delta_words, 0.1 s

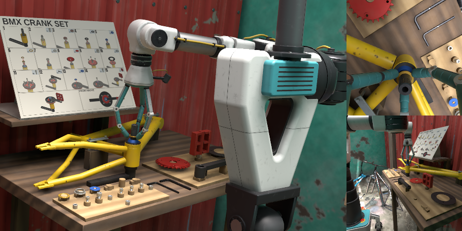R -73 397 1483, -1 100 0, -25 0 -97, 25, tips 0 -18 199, 17 10 199, -16 10 199. Base. Camera 531, 2 22 98, 99 -11 0

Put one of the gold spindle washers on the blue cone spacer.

R down 7 tipaway 0 close 15t500504499i493496498m508497498 B500500500
